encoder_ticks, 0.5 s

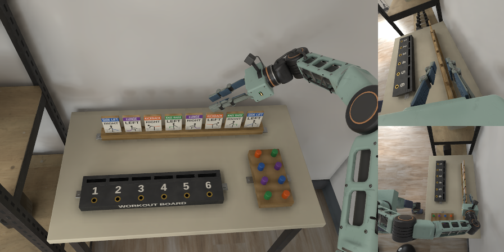R joints 23 61 25 66 -146 -64 -111, 676 112 988, 7 78 -62, 100 -9 0, 32. Torso joints 396. Base. Camera 8 281 1757, 60 -8 -80, -8 -100 3
2305,2742,2330,2794,383,1317,783,32,396,0,0,2048

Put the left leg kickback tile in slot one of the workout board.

2278,2789,2302,2712,383,1245,761,32,396,0,0,2048
